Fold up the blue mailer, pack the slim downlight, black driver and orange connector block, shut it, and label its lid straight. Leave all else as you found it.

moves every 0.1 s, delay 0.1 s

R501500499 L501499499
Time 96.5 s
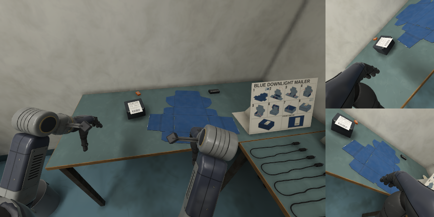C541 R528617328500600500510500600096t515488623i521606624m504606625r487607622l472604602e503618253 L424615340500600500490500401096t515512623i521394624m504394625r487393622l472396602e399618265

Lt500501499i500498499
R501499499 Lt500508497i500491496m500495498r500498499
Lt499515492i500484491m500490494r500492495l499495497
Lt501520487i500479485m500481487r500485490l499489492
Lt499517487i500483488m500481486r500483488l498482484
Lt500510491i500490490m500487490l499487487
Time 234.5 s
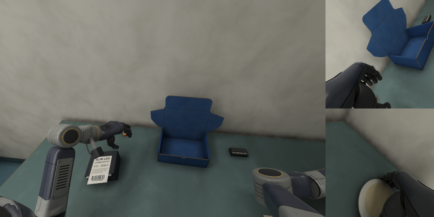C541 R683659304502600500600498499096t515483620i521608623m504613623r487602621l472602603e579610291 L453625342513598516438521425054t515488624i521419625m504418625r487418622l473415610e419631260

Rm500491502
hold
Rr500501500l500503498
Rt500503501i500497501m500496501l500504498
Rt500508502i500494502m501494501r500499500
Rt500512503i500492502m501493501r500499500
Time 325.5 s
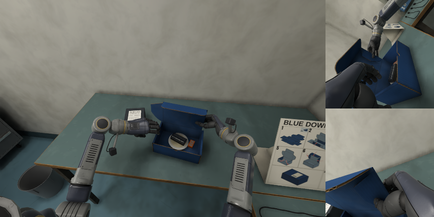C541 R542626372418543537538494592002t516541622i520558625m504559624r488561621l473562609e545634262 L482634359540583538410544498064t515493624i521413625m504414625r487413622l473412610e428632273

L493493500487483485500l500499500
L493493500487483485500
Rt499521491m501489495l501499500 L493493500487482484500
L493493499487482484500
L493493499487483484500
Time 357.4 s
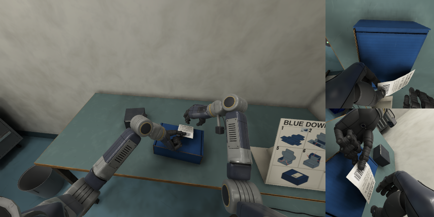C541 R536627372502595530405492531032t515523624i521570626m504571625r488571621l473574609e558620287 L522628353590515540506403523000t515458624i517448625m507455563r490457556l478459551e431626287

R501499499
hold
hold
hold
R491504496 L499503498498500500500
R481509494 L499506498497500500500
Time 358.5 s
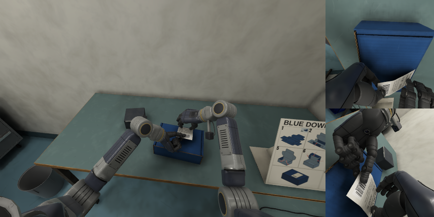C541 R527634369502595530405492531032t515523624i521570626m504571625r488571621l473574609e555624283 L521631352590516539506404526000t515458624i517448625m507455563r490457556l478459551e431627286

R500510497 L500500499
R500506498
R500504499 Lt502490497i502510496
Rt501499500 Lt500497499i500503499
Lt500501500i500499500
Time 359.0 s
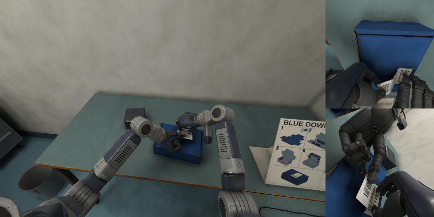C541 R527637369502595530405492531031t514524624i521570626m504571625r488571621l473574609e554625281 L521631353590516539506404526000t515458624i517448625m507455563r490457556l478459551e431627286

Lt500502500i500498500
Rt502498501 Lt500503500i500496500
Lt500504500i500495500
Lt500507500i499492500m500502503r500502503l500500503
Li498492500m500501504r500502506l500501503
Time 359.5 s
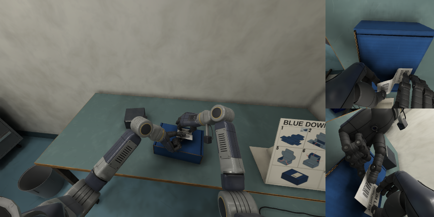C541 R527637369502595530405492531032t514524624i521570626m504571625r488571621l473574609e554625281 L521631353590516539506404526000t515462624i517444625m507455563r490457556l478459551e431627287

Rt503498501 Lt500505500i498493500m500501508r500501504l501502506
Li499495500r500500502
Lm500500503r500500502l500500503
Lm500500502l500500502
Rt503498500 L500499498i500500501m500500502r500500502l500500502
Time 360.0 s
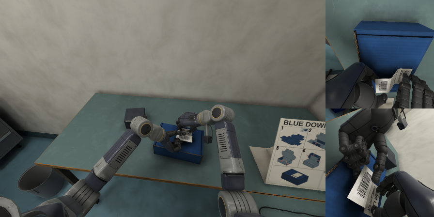C541 R527637369502595530405492531032t514523625i521570626m504571625r488571621l473574609e555625281 L521631353590516539506404526008t515468624i515434625m507457571r490459561l479461557e431627287

L499499494i500501501r500500502
L498500488i500502501m499500502r500500502
L496500480r500500502
Rt503498501 L492500474i500503499
L479500468r500501501
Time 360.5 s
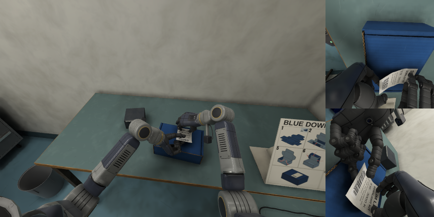C541 R527637369502595530405492531032t515523624i521570626m504571625r488571621l473574609e555625281 L520631349590516539506404526007t515468624i515435626m506457573r490459564l478461559e431629282

R500504498 L465499467r500501501e501515453
R499504493 L455494480e500510463
R498504488t504497500 L449490494e498504480
R497504485 L447489501e494500491
R496504482 L450489502e492498496
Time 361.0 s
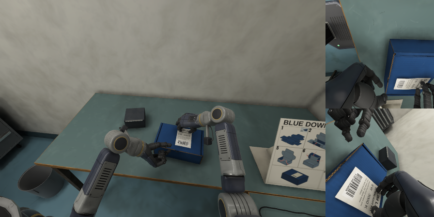C541 R527637367502595531405492531032t513523624i521570626m504571625r488571621l473574609e554626280 L500629336590516540506404526006t515468624i515438625m506457574r490460566l478461559e432635262

R495503479 L469493501e493498500
R495503478t506498501 L489497500
R495504479t506498501
R496503480t506499501
R496503480
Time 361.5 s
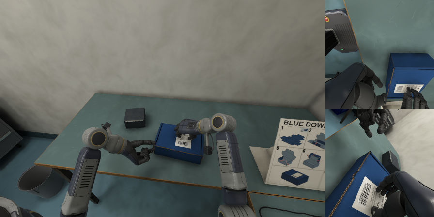C541 R524638357502595531405492531034t514522624i521570626m504571625r488571621l473574609e554630272 L486626336590516539506404526006t515468624i515438625m506457574r490460566l478461559e430635261

R495503481
R496504484499500500500 L500500499
R497503487t506499500
R498503492t506500500
R499502496
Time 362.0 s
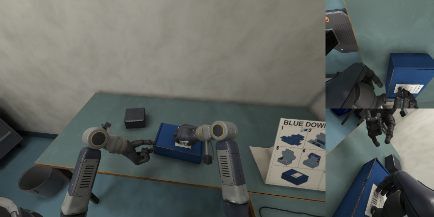C541 R522638349502595531405492531033t515522625i521570626m504571625r488571621l473574609e553633266 L486626336590516539506404526006t515468624i515438625m506457574r490460566l478461559e430635261

R500497498
R501490497500501501500
R507476493500505501500t500500501
R515467487500510500500t496501500
R525472483500515500500t495501500
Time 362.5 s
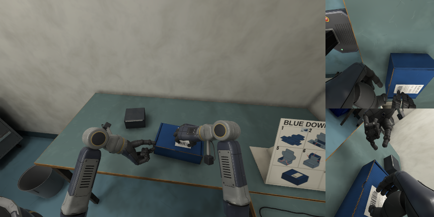C541 R523633347502595530406492534033t520522625i521570626m504571625r488571621l473574609e553633267 L486626336590516539506404526006t515468624i515438625m506457574r490460566l478461559e430635261

R533482482500517500500
R538489482500518500500
R539491482499519500500
R539492481499519500500
R536493482500518499500
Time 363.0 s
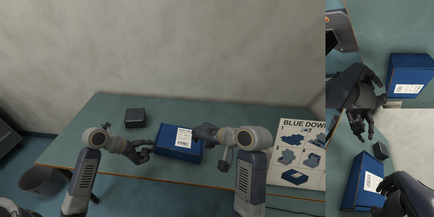C541 R539623339511595528420491559032t516523625i521570626m504571625r488571621l473574609e555634262 L486626336590516539506404526006t515468624i515438625m506457574r490460566l478461559e430635261

R523495489500511499500
hold
hold
hold
hold
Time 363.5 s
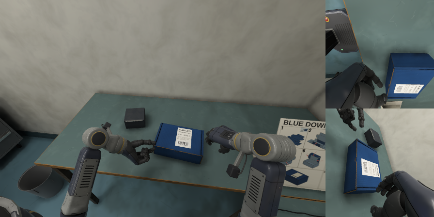C541 R552621333517595525434492575032t515523625i521570626m504571625r488571621l473574609e555635260 L486626336590516539506404526006t515468624i515438625m506457574r490460566l478461559e430635261

hold
R503494498500503500500t500492500i500508500m500508501r500507500l500507500 L495496500t500510500i500491500
R507488497500506500500t500484500i500516500m500516501r500515500l500516500 L490493502t500518500i500482500
R508485497500507500500t500480500i500520500m500520500r500517501l500519498 L488492503t500524500i500476500
R508485497500507500500r500514500 L488493502
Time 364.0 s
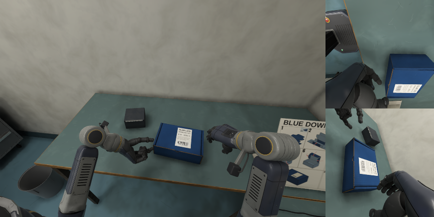C541 R554618333518595524438492578054t515513625i521582626m504582626r488582622l473586610e556634262 L484624337590516540506404526024t515481624i515425625m506457574r490460566l478461559e428634262

R508485497500507500500 L488493501
R509485497500507500500l500501500 L489492502
R508486498500507500500 L489492502
R507487498500506500500 L488492502
R504491498500503500500 L488493502
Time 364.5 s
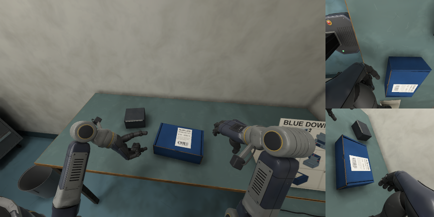C541 R558610332521595521449492586075t515502625i521592626m504592625r488592621l473594607e557631269 L477620338590516539506404526045t515494624i515412625m506457574r490460566l478461559e424633265

L488493502
L489492502
L489492502
L488492502
L490493502
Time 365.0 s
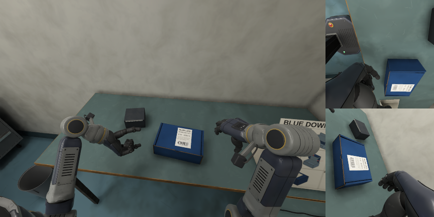C541 R559608332521595521451492587075t515502625i521592626m504592625r488592621l473593608e558630272 L471617340590516539506404526045t515494624i515412625m506457574r490460566l478461559e421631268

L494495501
L498498499
hold
hold
hold
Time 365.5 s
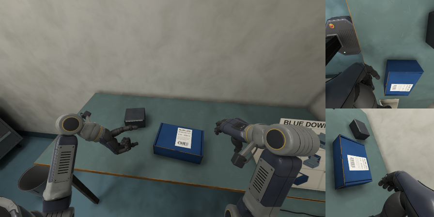C541 R559608332521595521450492586075t515502625i521592626m504592625r488592621l473593608e558630272 L468615341590516539506404526045t515494624i515412625m506457574r490460566l478461559e419629269

hold
hold
hold
hold
hold
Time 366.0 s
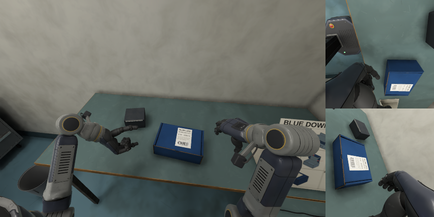C541 R559608332521595521450492586075t515502625i521592626m504592625r488592621l473593608e558630272 L468615341590516539506404526045t515494624i515412625m506457574r490460566l478461559e419629269

done
